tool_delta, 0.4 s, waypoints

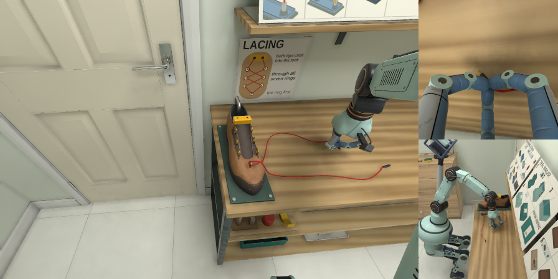R 425 453 418, 15 98 12, -83 6 56, 2, tips 0 -7 131, 8 4 133, -9 4 133. Base. Head -5 46. Camera 1305, 0 71 70, 100 0 0

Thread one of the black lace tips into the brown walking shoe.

R499501501500500500498t500500500i496499498m504499498 B499500500 E499500
